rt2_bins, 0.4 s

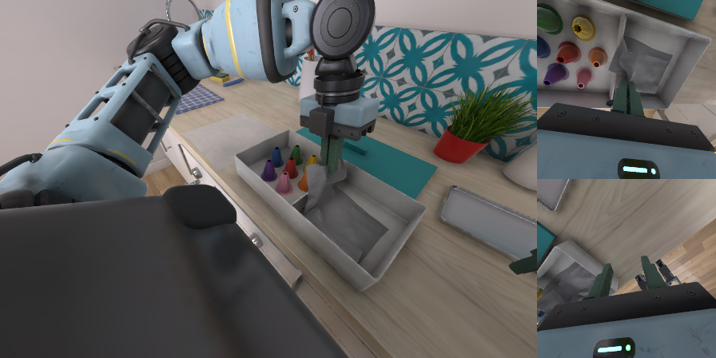R 429 -95 1044, 0 -1 -100, -49 -87 1, 50. L 448 183 1015, -2 -20 -98, -2 -98 20, 2. Base. Head 49 46. Camera 188 62 1245, 45 53 -72, 76 -65 0

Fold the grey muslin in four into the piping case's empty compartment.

0 128 128 128 128 128 128 139 124 80 108 163 125 128 255 128 128 128 128 128
